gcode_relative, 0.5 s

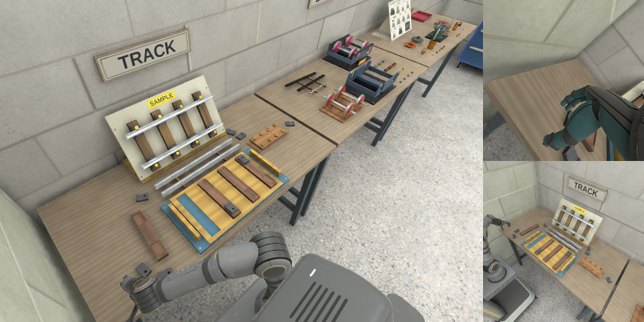R 380 319 65, 2 -1 -100, 99 16 1, 58, tips 13 4 105, 18 74 105, 3 74 105. Base. Camera -5 290 969, 46 -49 -74, -69 -72 4

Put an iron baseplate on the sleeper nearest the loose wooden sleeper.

G91 G1 X3.7 Y-18.3 Z-1.7 A0.0 B0.1 C-20.7 S57.6
